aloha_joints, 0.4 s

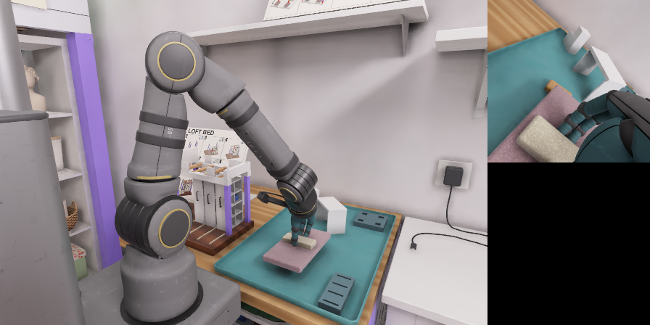R joints 3 5 -35 137 73 31 -96, 383 -132 64, 1 14 -99, 100 -2 0, 31, tips 13 17 104, 20 61 105, 5 61 105. Torso joints 490. Base. Camera -244 -393 438, 80 54 -26, 56 -83 -2
[0.055, 0.091, -0.616, 2.394, 1.273, 0.542, -1.684, 0.39, 0.013, 0.017, 0.104, 0.020, 0.061, 0.105, 0.005, 0.061, 0.105, 0.490, 0.000, 0.000, 0.000]

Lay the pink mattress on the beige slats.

[0.002, -0.187, -0.513, 2.302, 0.696, 0.687, -1.151, 0.21, 0.013, 0.020, 0.104, 0.019, 0.059, 0.105, 0.005, 0.059, 0.105, 0.490, 0.000, 0.000, 0.000]
